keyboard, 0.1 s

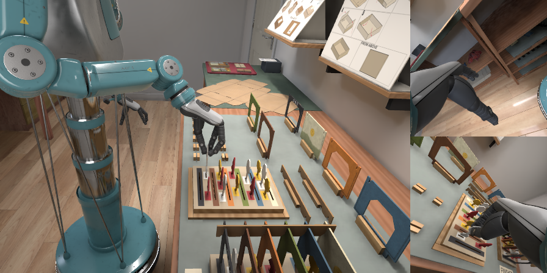R 28 367 586, 5 98 -17, 99 -7 -15, 0, tips 14 37 125, 21 50 126, 4 55 125. L -328 599 1178, -1 100 0, -98 -1 -21, 96, tips 15 12 123, 21 -106 124, 4 -106 125. Base. Camera 1317, 3 49 87, 100 -5 0

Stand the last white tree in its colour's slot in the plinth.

R> f1 x1
